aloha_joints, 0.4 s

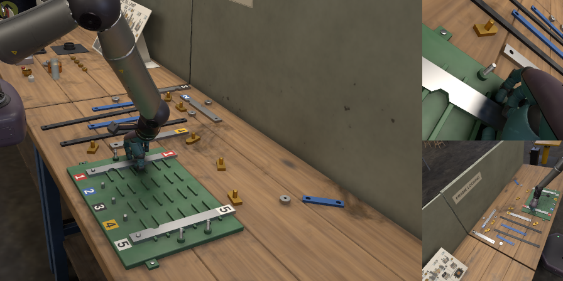R joints 46 65 33 103 4 34 -119, 431 -27 11, -2 -2 -100, 1 100 -2, 23, tips 16 20 106, 16 74 107, 6 44 74, -10 40 66, -22 39 59. Torso joints 769. Base. Camera -2 -1149 702, 47 76 -45, 86 -50 5
[0.804, 1.131, 0.572, 1.802, 0.071, 0.589, -2.073, 0.24, 0.016, 0.020, 0.106, 0.016, 0.074, 0.107, 0.006, 0.044, 0.074, -0.010, 0.040, 0.066, -0.022, 0.039, 0.059, 0.769, 0.000, 0.000, 0.000]

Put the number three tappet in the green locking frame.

[0.822, 1.045, 0.601, 1.837, 0.087, 0.633, -2.045, 0.25, 0.017, 0.020, 0.106, 0.017, 0.074, 0.107, 0.006, 0.044, 0.074, -0.010, 0.040, 0.066, -0.022, 0.039, 0.059, 0.769, 0.000, 0.000, 0.000]
